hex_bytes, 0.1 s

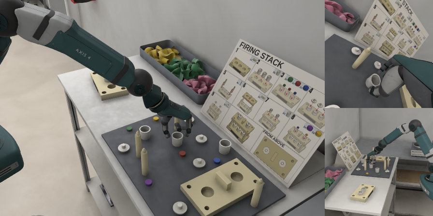R 48 637 739, 0 100 0, 99 0 10, 28, tips 15 17 124, 15 77 126, 6 44 74. Base. Camera 688, 0 59 81, 100 0 0

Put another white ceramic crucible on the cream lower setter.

8037FC81D800800800C578008008008007F1800800800800800800800
